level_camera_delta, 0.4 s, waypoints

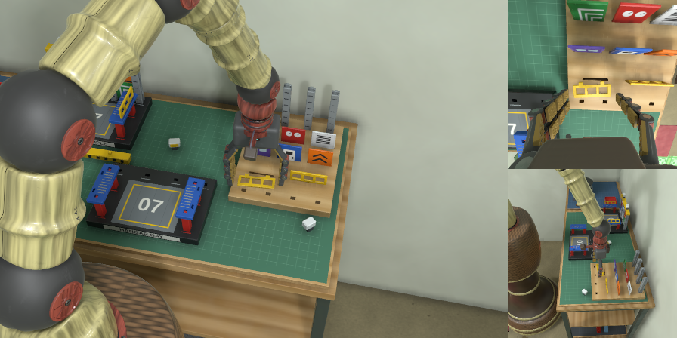R 11 1030 848, 0 100 0, 99 0 -12, 97. Base. Camera 1094, 0 76 65, 100 -1 0

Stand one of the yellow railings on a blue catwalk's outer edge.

R499515501501500499500 B500500500
